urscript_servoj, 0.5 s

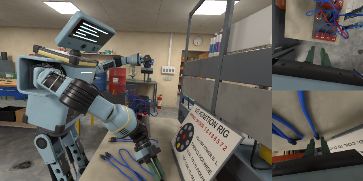R joints 99 38 -123 86 36 -66 -62, 596 -365 27, 55 -46 -70, 65 76 0, 21. L joints 140 52 -123 71 -54 91 100, 517 401 350, -1 -26 -96, -100 7 -1, 21. Torso joints 493. Base. Camera 512 -855 455, -7 98 -16, 100 8 5
servoj([1.7209, 0.6661, -2.1473, 1.5047, 0.6331, -1.1490, -1.0831]) # right
rq_move(206) # right
servoj([2.4478, 0.9084, -2.1502, 1.2389, -0.9370, 1.5945, 1.7490]) # left
rq_move(206) # left
set_torso([0.493])
set_base([0.000, 0.000, 0.0000])

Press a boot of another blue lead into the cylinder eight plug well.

servoj([1.6927, 0.6521, -2.1472, 1.4701, 0.6171, -1.1262, -1.0750]) # right
set_base([0.000, 0.000, 0.0003])
